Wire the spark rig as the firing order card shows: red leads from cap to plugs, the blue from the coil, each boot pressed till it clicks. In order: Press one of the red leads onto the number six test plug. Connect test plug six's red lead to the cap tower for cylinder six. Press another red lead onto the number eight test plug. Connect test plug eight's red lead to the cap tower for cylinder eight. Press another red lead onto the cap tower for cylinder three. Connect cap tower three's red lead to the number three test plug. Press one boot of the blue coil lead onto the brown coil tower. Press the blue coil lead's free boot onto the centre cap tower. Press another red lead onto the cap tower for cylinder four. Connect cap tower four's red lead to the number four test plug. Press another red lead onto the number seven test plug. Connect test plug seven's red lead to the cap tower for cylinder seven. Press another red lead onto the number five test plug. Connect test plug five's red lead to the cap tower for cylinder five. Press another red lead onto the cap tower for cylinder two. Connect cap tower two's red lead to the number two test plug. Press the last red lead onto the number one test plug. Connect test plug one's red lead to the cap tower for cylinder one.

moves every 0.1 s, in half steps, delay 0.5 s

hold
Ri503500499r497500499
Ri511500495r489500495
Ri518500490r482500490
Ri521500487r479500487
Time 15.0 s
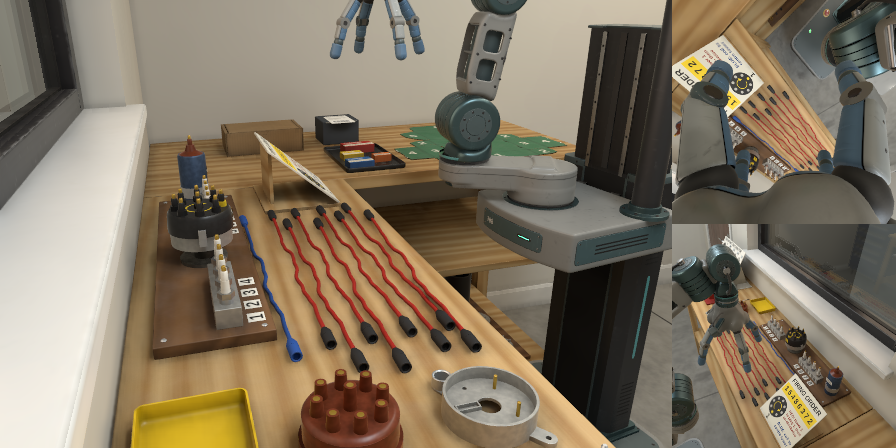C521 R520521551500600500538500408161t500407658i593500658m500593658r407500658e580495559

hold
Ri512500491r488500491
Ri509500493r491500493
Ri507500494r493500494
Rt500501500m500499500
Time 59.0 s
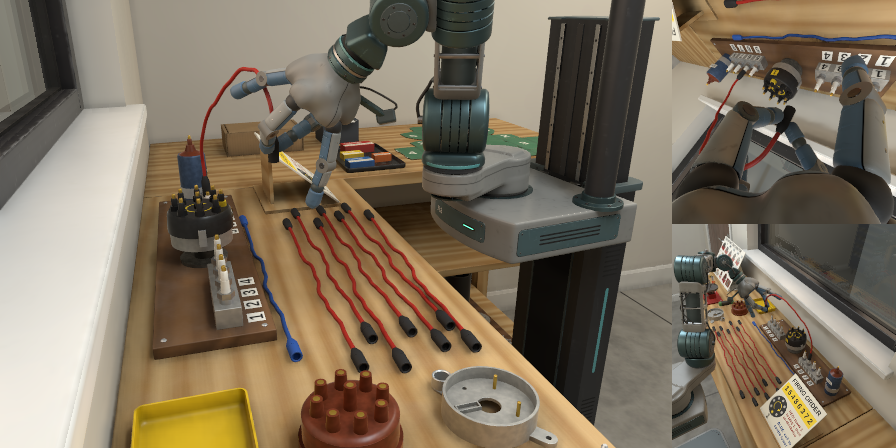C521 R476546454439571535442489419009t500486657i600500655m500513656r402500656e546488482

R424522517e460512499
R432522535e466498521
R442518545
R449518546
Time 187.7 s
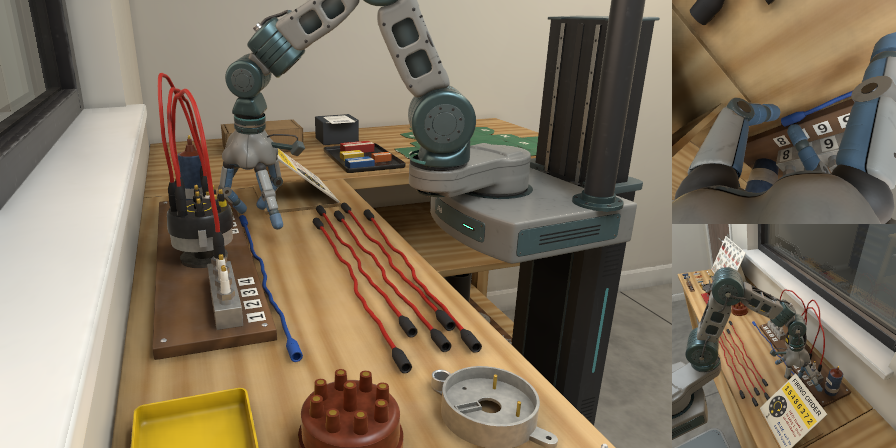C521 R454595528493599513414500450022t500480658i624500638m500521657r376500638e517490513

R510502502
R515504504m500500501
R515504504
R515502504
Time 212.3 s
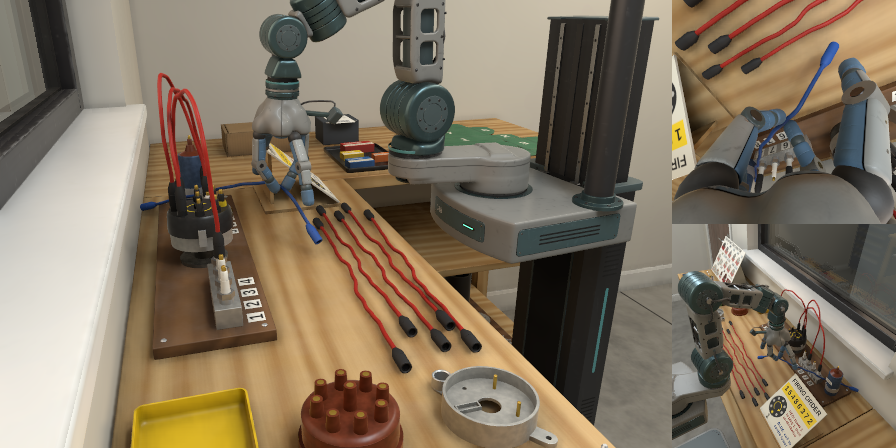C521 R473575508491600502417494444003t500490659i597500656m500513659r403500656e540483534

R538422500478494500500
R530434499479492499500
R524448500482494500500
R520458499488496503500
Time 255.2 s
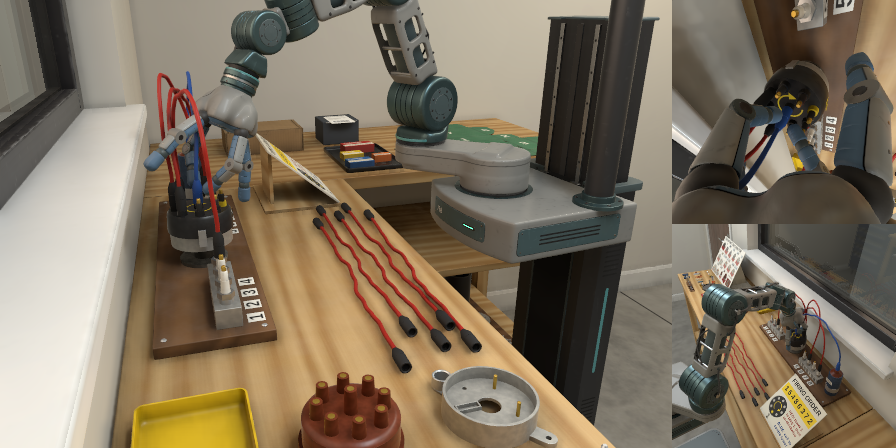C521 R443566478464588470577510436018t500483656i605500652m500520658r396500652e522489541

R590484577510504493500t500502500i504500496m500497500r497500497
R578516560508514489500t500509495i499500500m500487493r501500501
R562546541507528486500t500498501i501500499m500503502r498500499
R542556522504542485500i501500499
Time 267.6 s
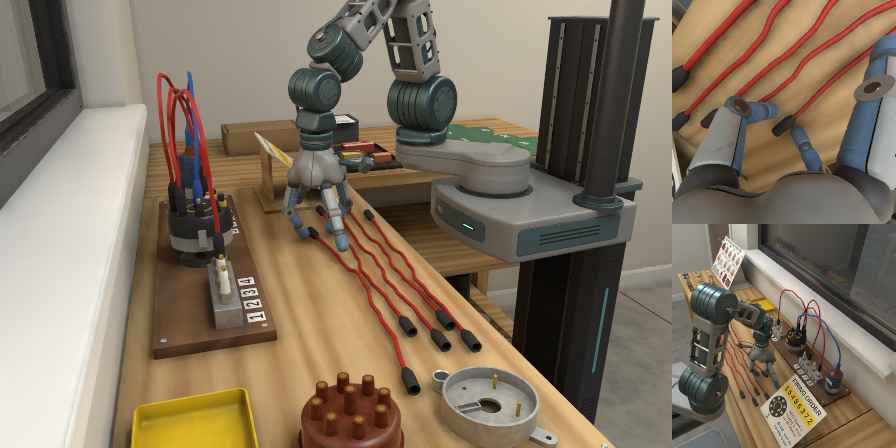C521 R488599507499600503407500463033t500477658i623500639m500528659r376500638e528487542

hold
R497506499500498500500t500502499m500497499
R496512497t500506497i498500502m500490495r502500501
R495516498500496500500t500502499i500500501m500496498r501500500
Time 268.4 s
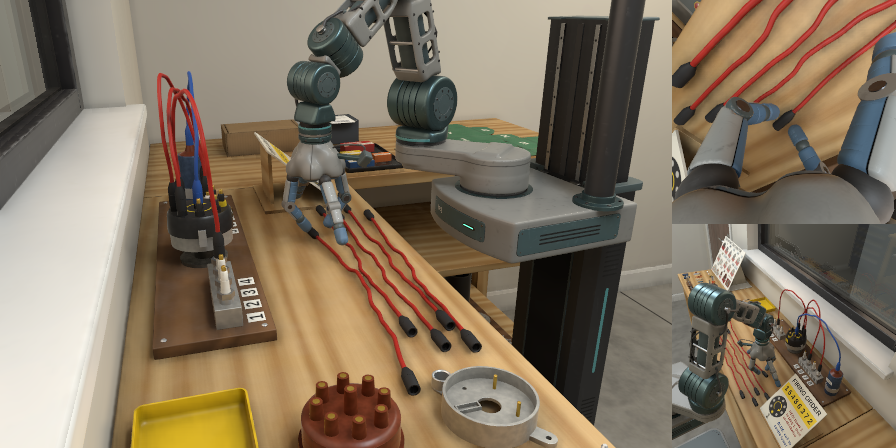C521 R488597507499600504407500463023t500479657i624500638m500521657r376500638e529486544

R500506500500498500500t500499501i493500505m500501501r507500505
Rt500498502i493500505m500504503r503500503
Ri496500503m500503502r502500502
Ri499500500
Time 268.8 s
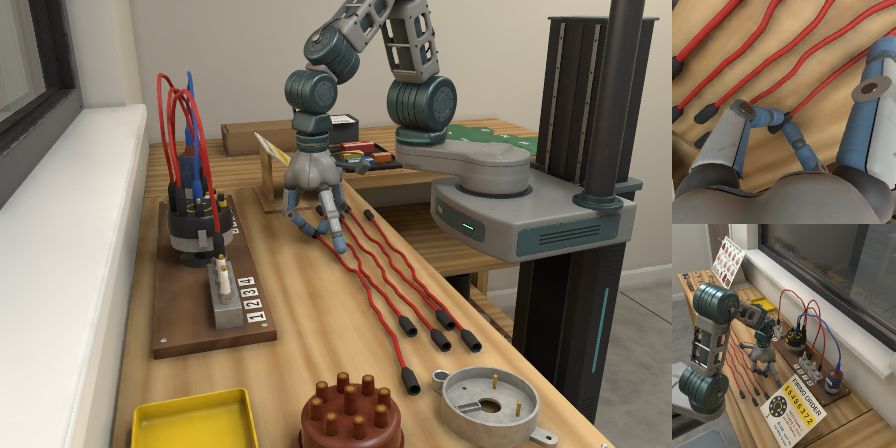C521 R487601506499600503408500460004t500487654i619500642m500510652r381500642e527487541

Ri502500498
hold
Ri503500499m500501501r499500499
hold
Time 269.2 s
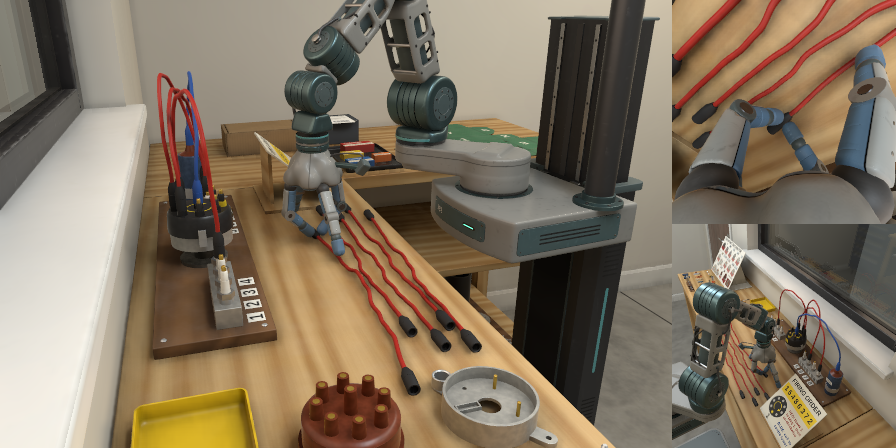C521 R487601506499600503409500459005t500486654i611500648m500510653r387500647e526487541

hold
R500500500i502500498
Ri504500497
hold
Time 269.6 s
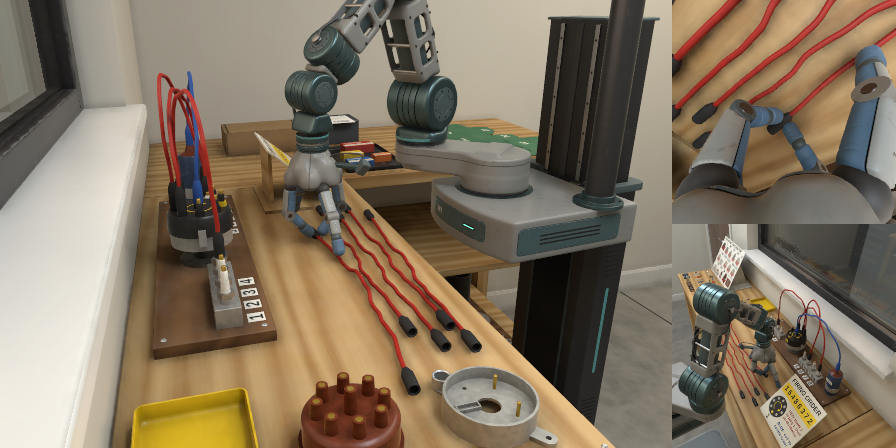C521 R487601506499600503409500459007t500485655i612500647m500511653r387500647e526488541

hold
R500500500
Rt500501499
hold
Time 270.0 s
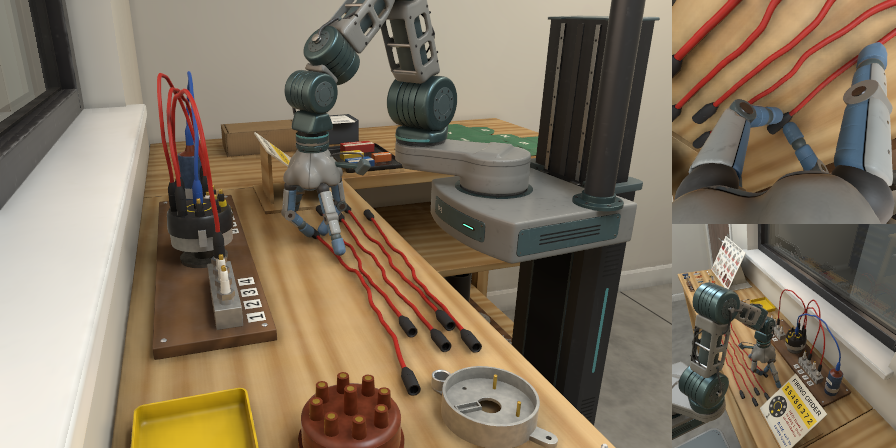C521 R487600506499600503409500459008t500484656i615500646m500511653r387500646e527487541

Rm500499500
hold
Rm500499500
Rt500499500m500502500
R503504501t500498500
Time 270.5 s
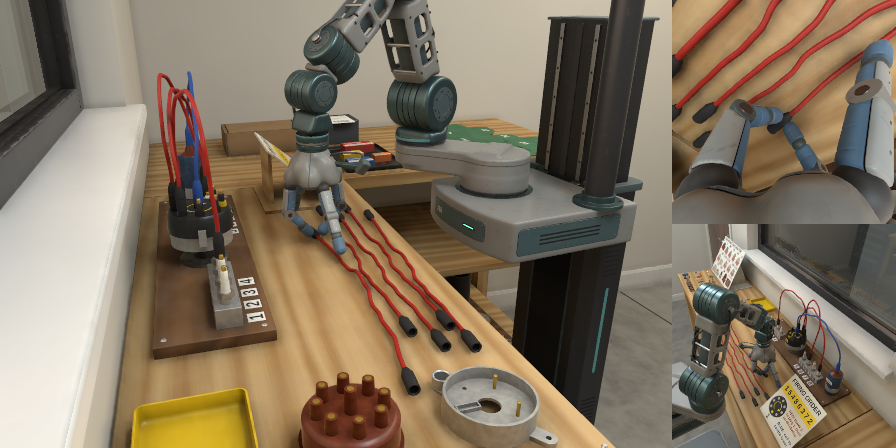C521 R487600506499600503409500459008t500485656i618500644m500512654r387500646e527487541

R504508503t500498501i506500494m500503502r490500492
Rt500501500i504500496m500499500r493500495
Ri502500499r498500498
Ri497500502m500496498r504500503
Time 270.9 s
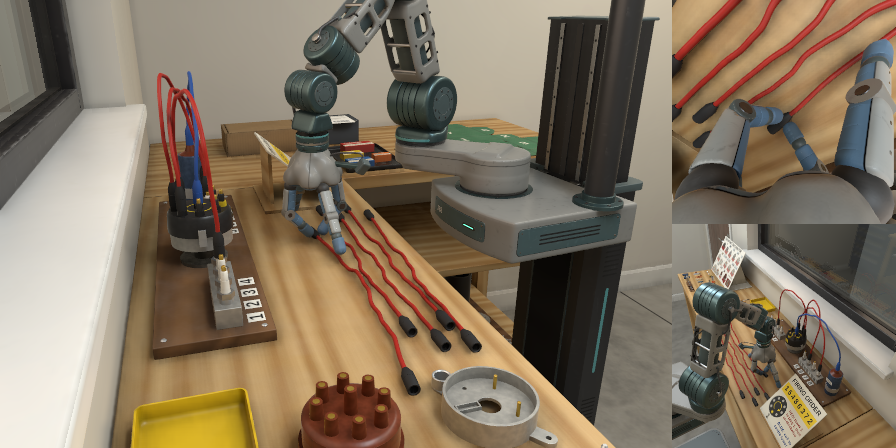C521 R487600506499600503409500459008t500485655i618500644m500512654r387500646e527487541

Rt500503499i494500505m500494498r506500505
Ri494500505
Rt500504498i493500505m500493497r506500504
R500496500t500505498m500491496r504500503
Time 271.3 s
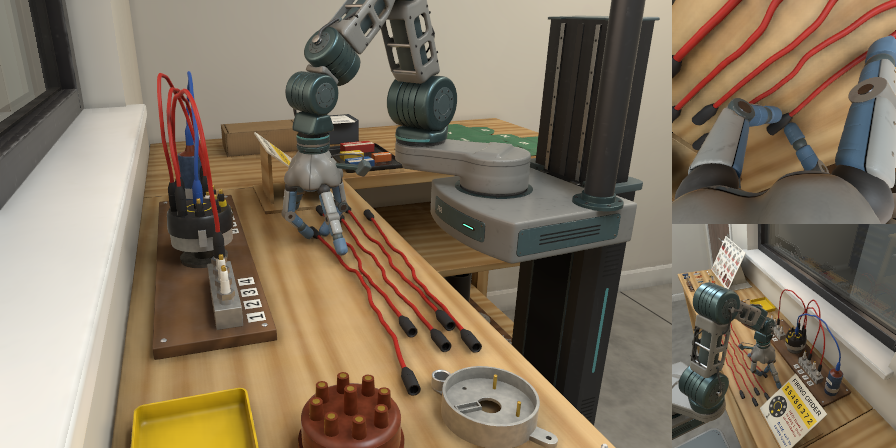C521 R487601507499600503409500459012t500483656i621500641m500514655r380500642e526488541

R501478502t500506497i496500503m500490495r504500503
R500454500t500507497i494500504m500490495r505500503
R501430502t500508496i494500504m500489494r503500502
R500412504499506503500m500488493r503500502
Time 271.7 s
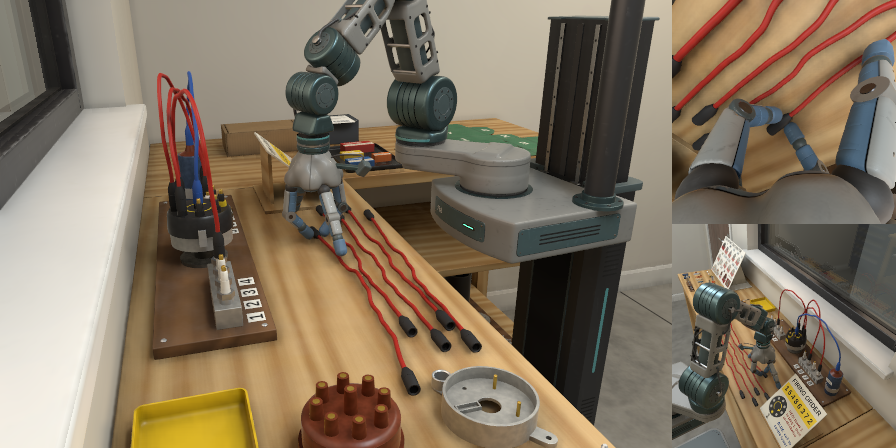C521 R487601507499600503409500459011t500484656i617500644m500513655r385500646e526488541

R499398512496522506500t500509495i496500502m500486492r504500502
R500392513496540511500t500510495i496500502m500485492
R501400502494552512500i496500502m500485491r504500502
R502418481494558512500i495500503r505500503
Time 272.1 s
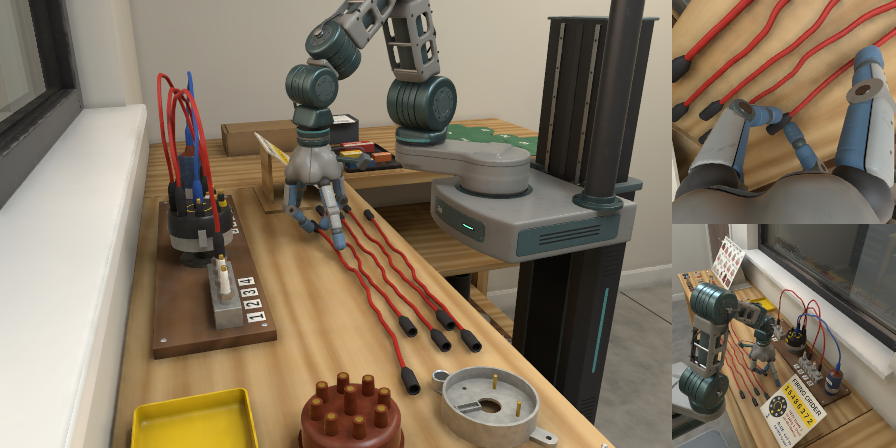C521 R487596507499600503409500459010t500484656i610500649m500512655r390500650e529486544

R500444453493560512500i495500503m500491495r506500503
R500466431492558515500i496500502
R501484428490552516500t500495505i524500483m500507507r477500484
R501494455494532510500r475500483
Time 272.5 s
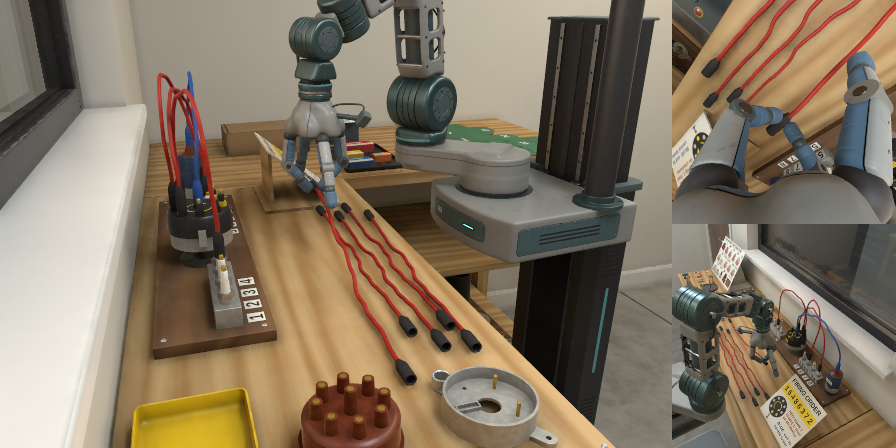C521 R487576509494600501404495474009t500485655i604500652m500512655r395500652e539483554

Rt500498504m500504505
Rt500503501m500498502
R500500500500500500500t500505500m500496500
Rt500499500m500503500
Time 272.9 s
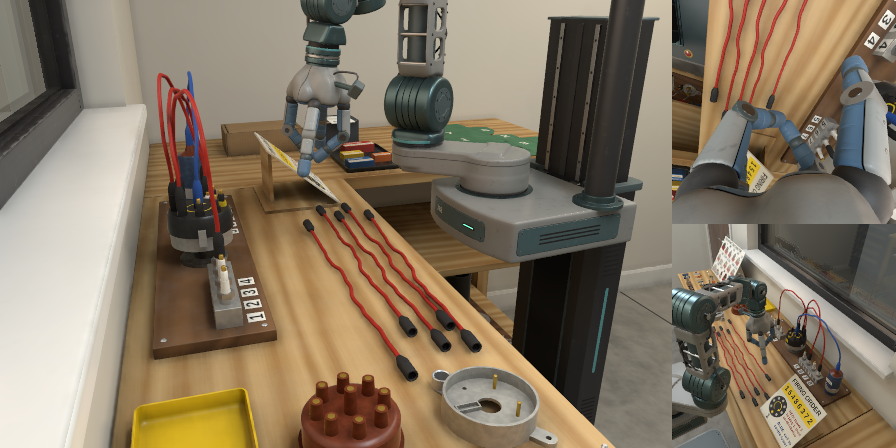C521 R487563500485599500402485516000t500490653i599500655m500505651r401500655e542483554

R501504502504488498500t500491500m500512500
R504512503507474497500
R504518505508462494500
R506522504510454493500
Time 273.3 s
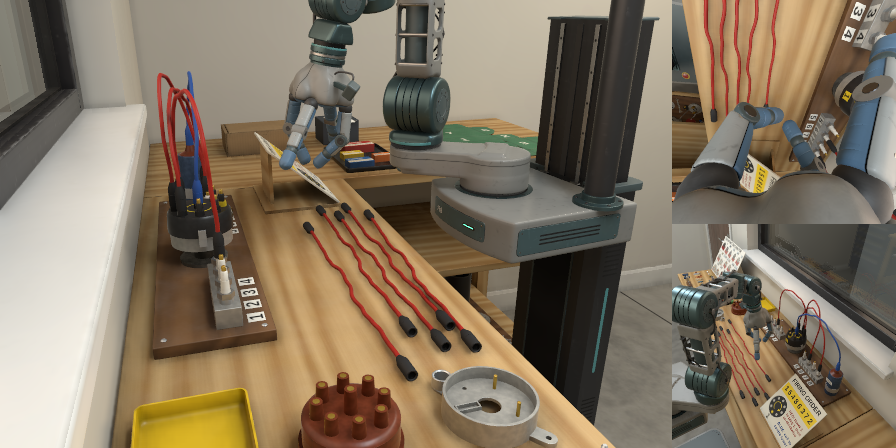C521 R487562495481598499407482531004t500487658i623500639m500510658r377500639e540483551

R507524505509448491500
R508526507509446491500
R509528509509446491500
R509532509509446491500
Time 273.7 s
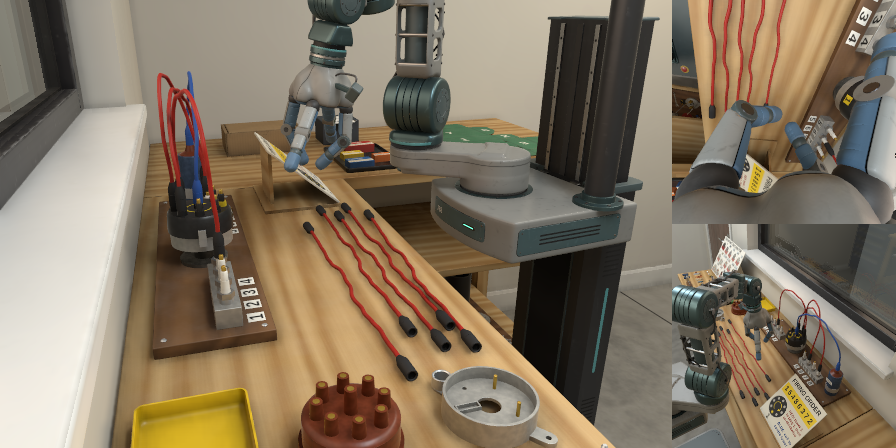C521 R488563495482598500404482522016t500482658i624500638m500517658r376500638e540483551

R509536509508446489500
R509542514508448489500
R505554529505458491500
R500566542504474494500
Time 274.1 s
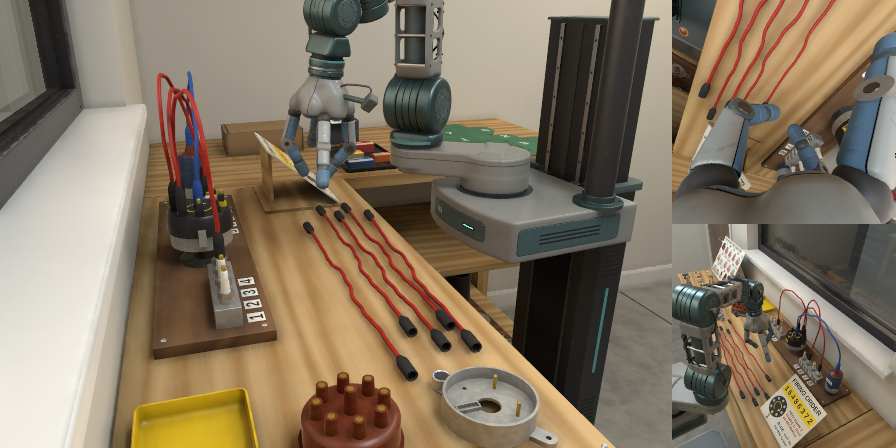C521 R489568496487599502402488484021t500480658i624500638m500520658r376500638e539483550

R494564552501488497500
R487554553
R487540546
R489530536
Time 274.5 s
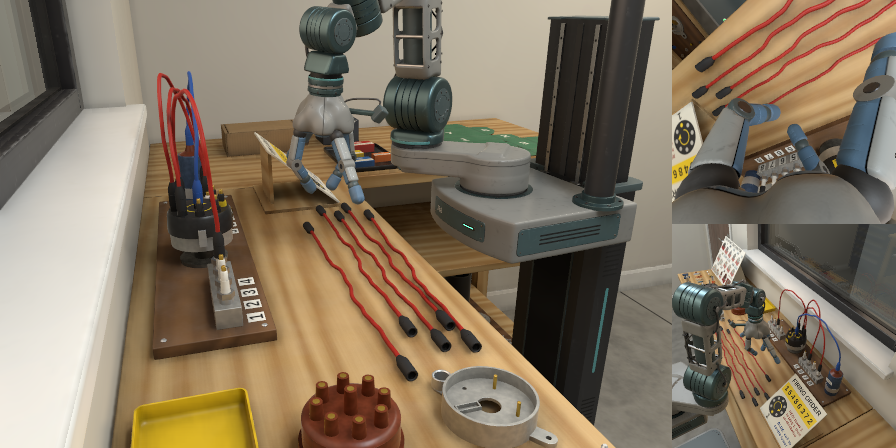C521 R491576498493600505415497447021t500480658i624500638m500520658r376500638e537483547

R494518520
R497506508
hold
hold
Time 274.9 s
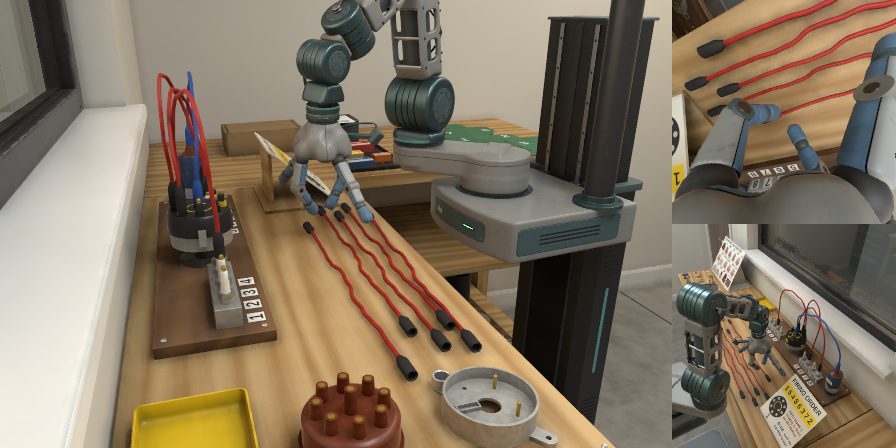C521 R490589508496600505423500436021t500480658i624500638m500520658r376500638e535484548

R493504499499516498500
R487510500496530497500
R479520501496536497500
R478526500497532499500
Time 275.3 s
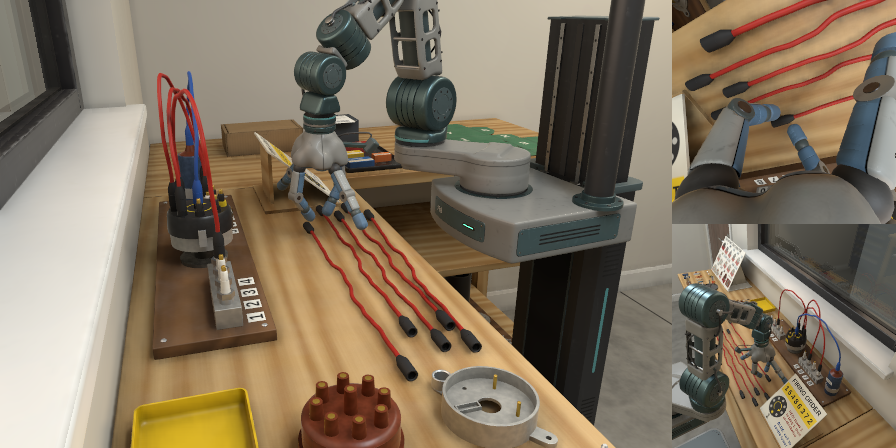C521 R489593514496600505423500437021t500480658i624500638m500520658r376500638e534484548

R487526500499518498500
R496524500
R500518500
R500514500
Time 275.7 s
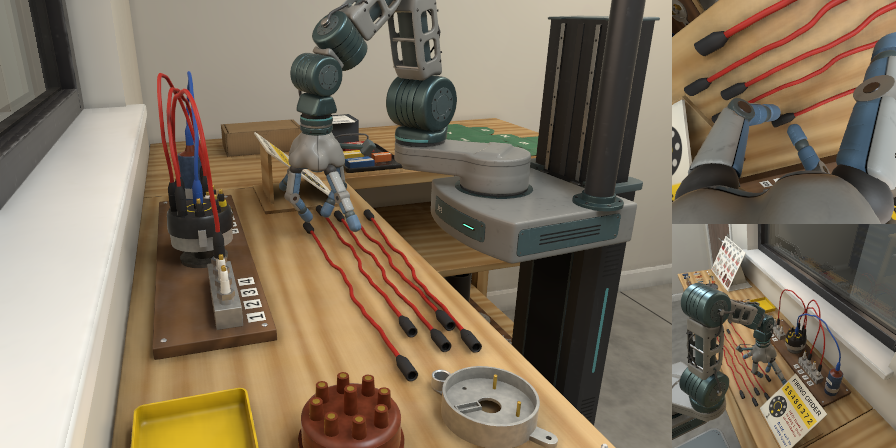C521 R487594513497600504416500445021t500480658i624500638m500520658r376500638e532485547

hold
hold
R500506500500500500500t500505500m500495500
hold
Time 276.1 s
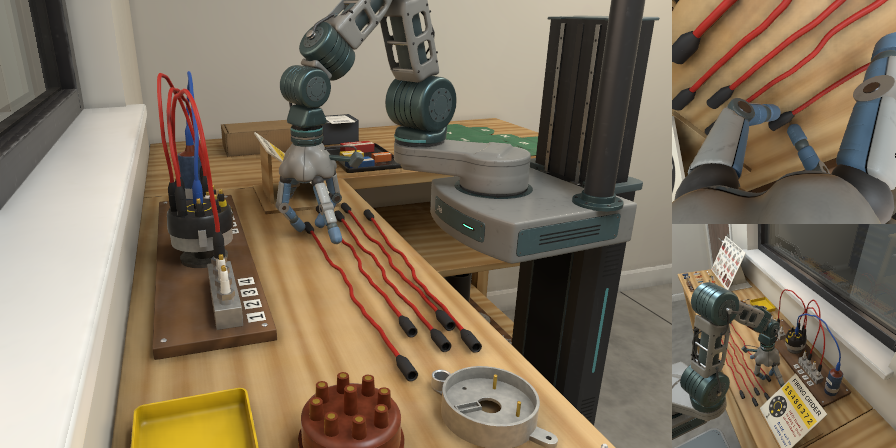C521 R484600514499600504409501458021t500480658i624500638m500520658r376500638e527486544

Rt500505500
Rt500505500m500495500
Rt500503498m500496498
Rt500507495i497500503m500488493r502500502
Rt500512493i493500506m500481489r506500505
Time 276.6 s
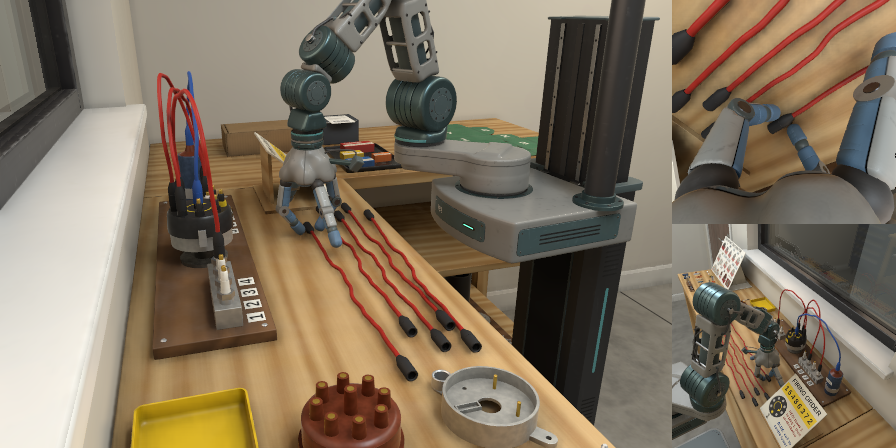C521 R484601514499600503409500458019t500481658i624500638m500519657r376500638e526486543

Rt500513493m500480488r507500506
Ri493500505m500481489r507500506
Rt500512494i493500505r507500505
Ri493500505r507500505
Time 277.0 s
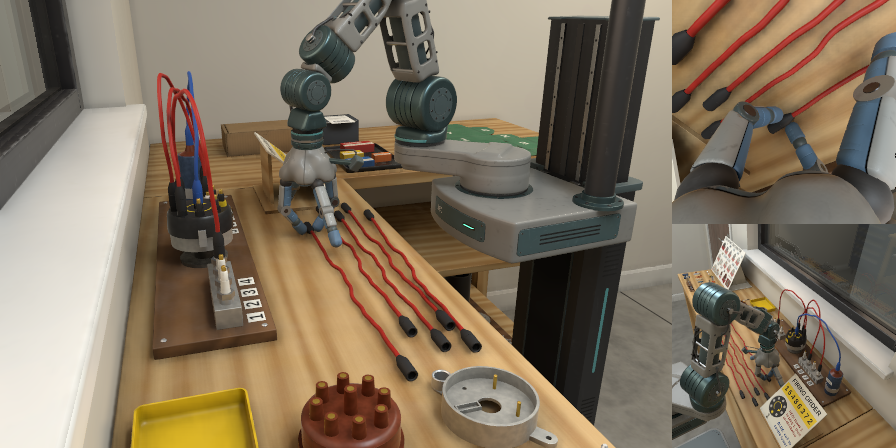C521 R484601513499600503409500458012t500485658i624500638m500516658r376500638e526486544

Ri493500505r507500505
Ri493500505r507500505
R503490501i493500504r507500504
R503470501i493500504r504500502
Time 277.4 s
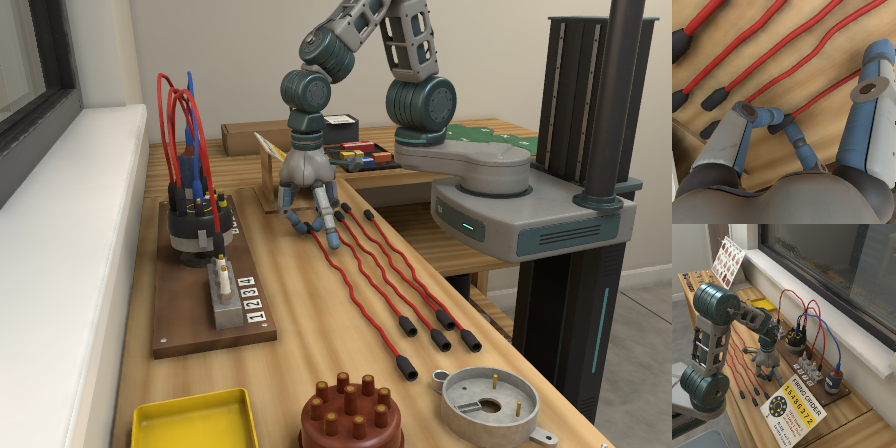C521 R484601513498600503409500458009t500486656i617500644m500514656r383500644e526487543

R501442497
R501422493i494500503r504500502
R502406486499510503500r505500503
R504394476499524507500
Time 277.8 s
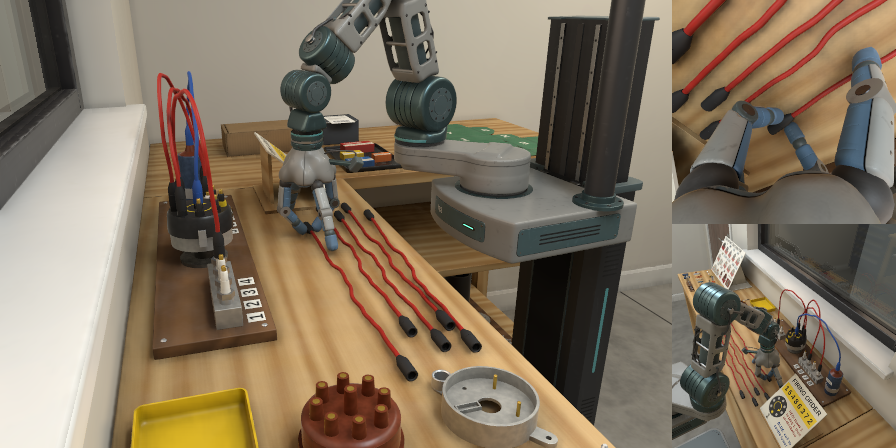C521 R484601513498600503409500458009t500486656i609500650m500514656r391500650e526487543

R508396465497540512500
R508410456495552513500
R506432448494558512500
R505454440493558512500
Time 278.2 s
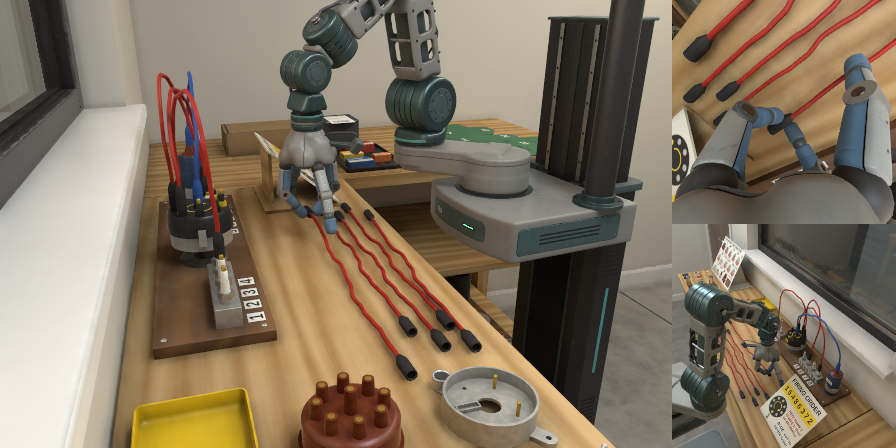C521 R484590513498600503409500458009t500486656i602500654m500514656r396500653e532485548

R504472434492558515500
R503486432490556516500
R503494432488556517500e482500467
R502498435486556518500
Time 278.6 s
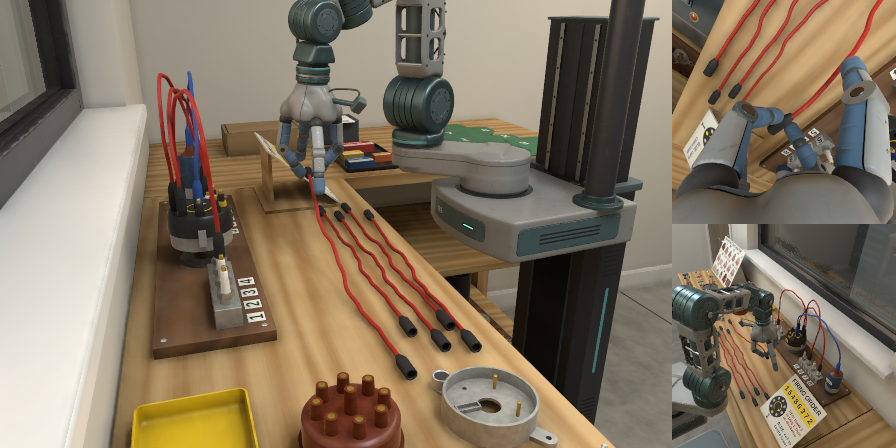C521 R485569506491600502402492484009t500486656i599500655m500514656r400500655e541483552

R503498437485554520500
R504498434484552521500
R506498433480550523500
R505498436477548526500
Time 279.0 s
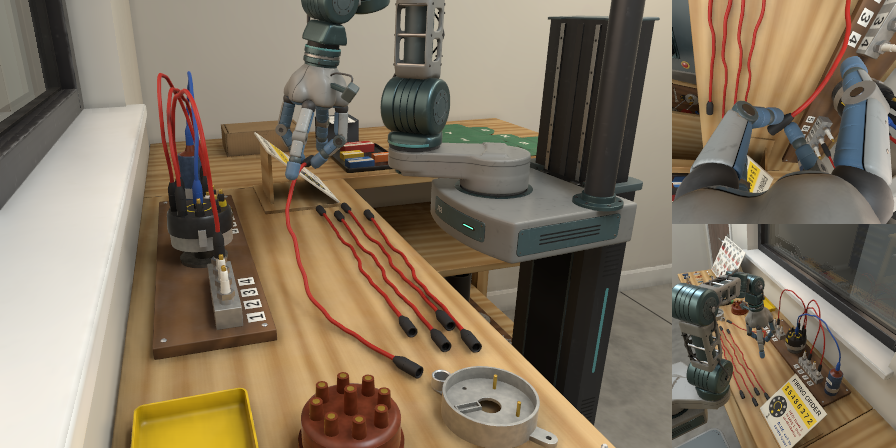C521 R486562493482598501405482527009t500486656i599500655m500514656r400500655e540483547

R503498432474542530500
R504498425472536533500
R505498422468528540500
R507500421468518544500
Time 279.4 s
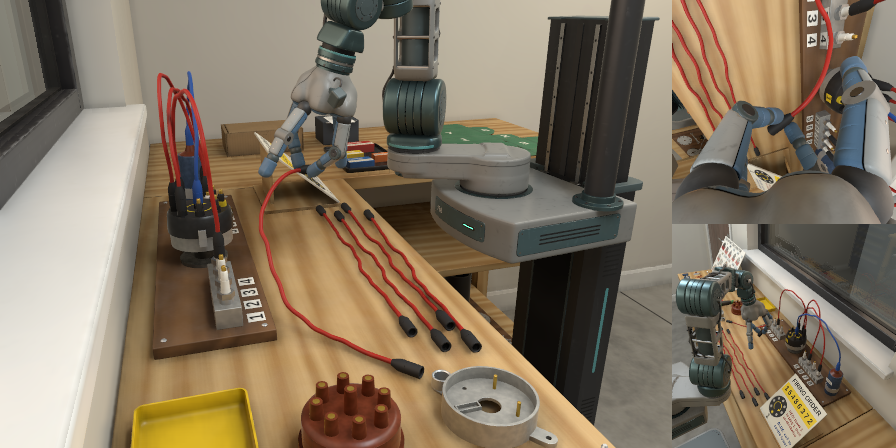C521 R486561479469595501427475564009t500486656i599500655m500514656r400500655e537483538

R505500413467506547500
R504500403468496549500
R500502402472494540500
R489506412481498525500
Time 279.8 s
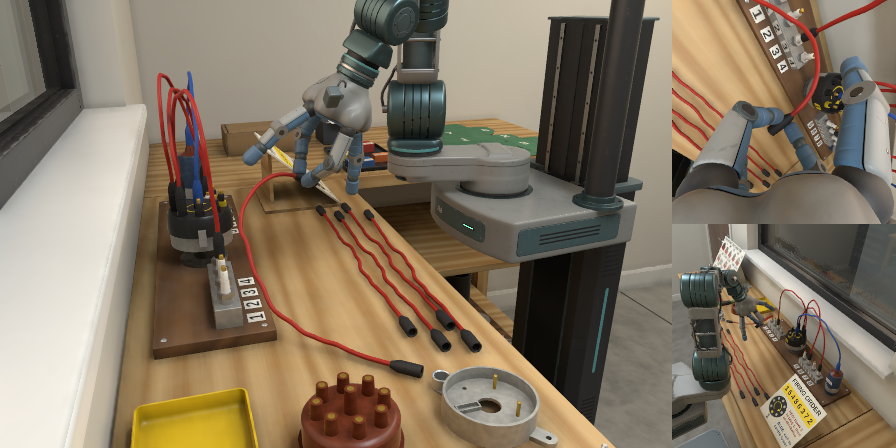C521 R486561464449586497457478587009t500486656i599500655m500514656r400500655e537484527

R468512429488502512500
R450522446
R438528463
R431528475
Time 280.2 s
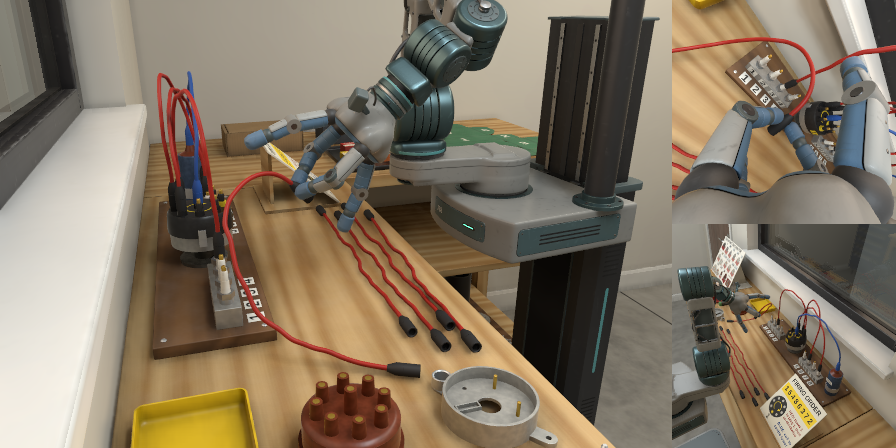C521 R486560445424563483469488594009t500486656i599500655m500514656r400500655e542486511

R431528482
R433528485
R440526486
R451520490
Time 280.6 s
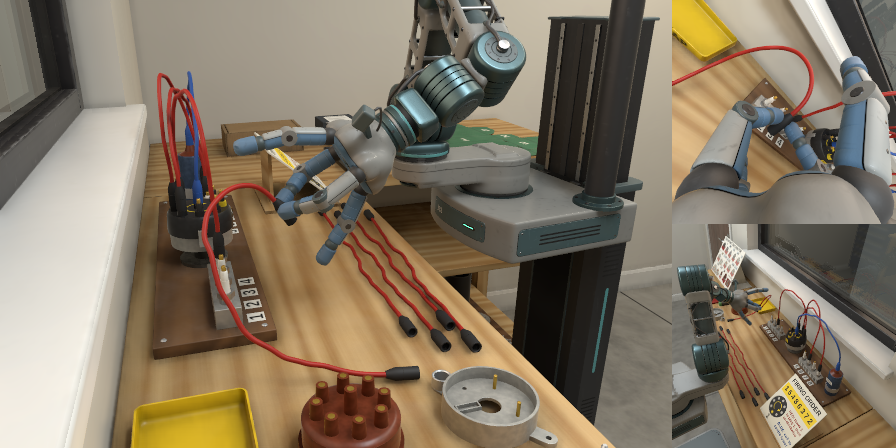C521 R480562429417551478471493595009t500486656i599500655m500514656r400500655e544491495

R467512496
hold
R496502502
hold
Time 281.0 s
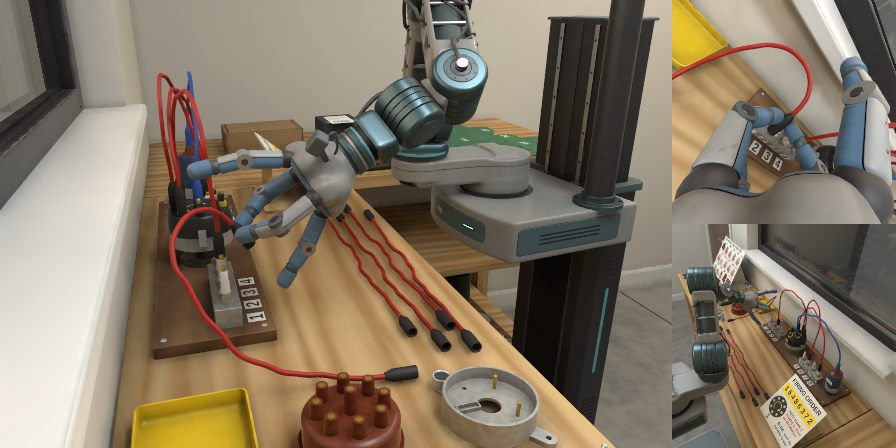C521 R467568424417551478471493595009t500486656i599500655m500514656r400500655e538496488

hold
hold
hold
hold
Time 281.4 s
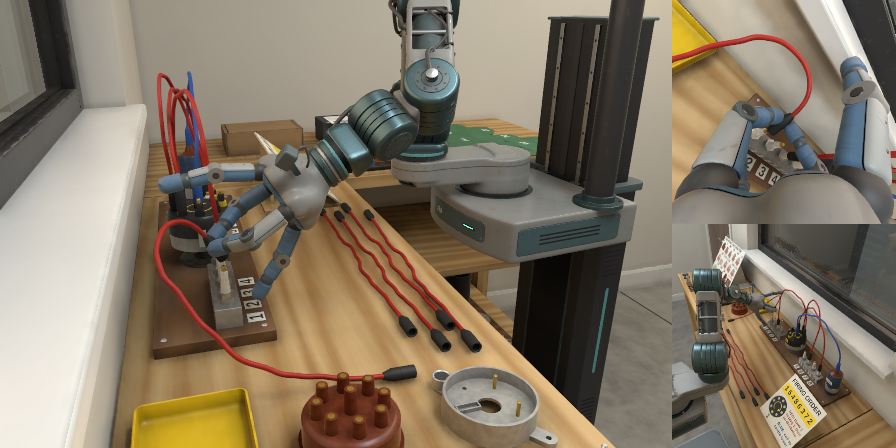C521 R460570422417551478470493595009t500486656i599500655m500514656r400500655e534498486

hold
R498506501497500499500
R498512501496500497500
R500516500
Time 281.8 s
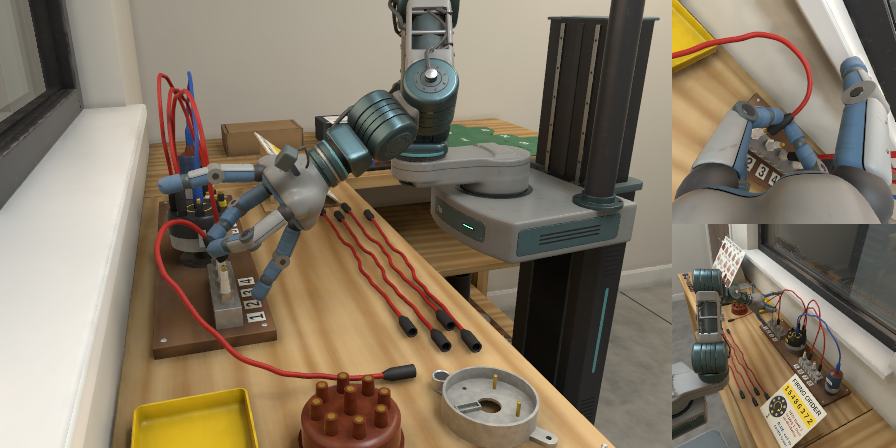C521 R460571422417551478470493595009t500486656i599500655m500514656r400500655e534498486

R500516500
R500514500
R501512502
R501510502
R502508499500502496500
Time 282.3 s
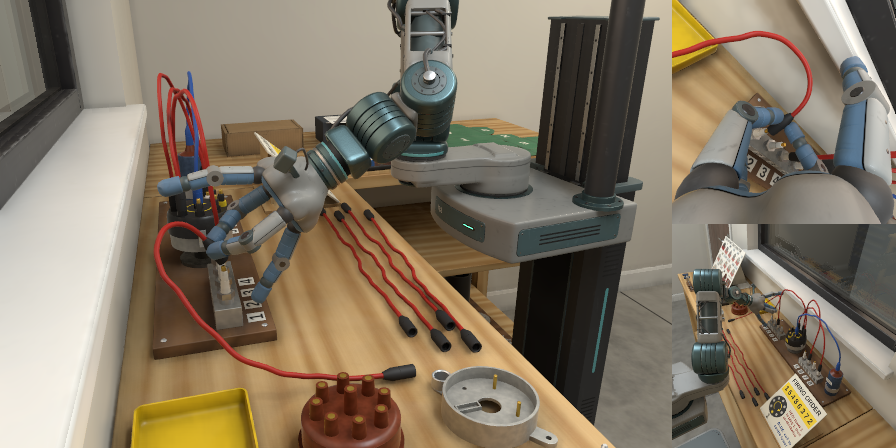C521 R459572422418552477470495595009t500486656i599500655m500514656r400500655e534498486

R499508498506502475500
R497506499514500451500
R493502499520498435500
R492502497521498428500
